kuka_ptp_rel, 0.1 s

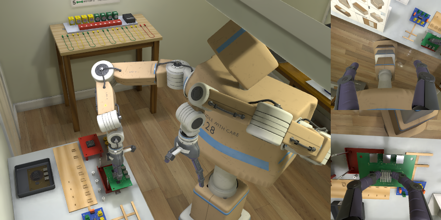R joints 83 58 -114 115 -64 -16 78, 290 -362 945, 1 0 -100, 40 92 0, 20, tips 0 -19 145, 0 18 146. L joints 129 -12 -95 91 -75 38 -74, 284 -21 1233, 0 0 -100, 0 -100 0, 126, tips 0 75 146, 0 -74 147. Torso joints 662. Base. Camera 915 409 2095, -60 -50 -62, -67 74 5

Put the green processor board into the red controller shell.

R: PTP_REL {A1 0.04, A2 3.88, A3 -0.16, A4 -0.23, A5 0.57, A6 0.41, A7 -4.18}
R: GRIP(5.1)
L: PTP_REL {A1 -0.02, A2 0.07, A3 -0.01, A4 0.05, A5 0.01, A6 -0.02, A7 -0.02}
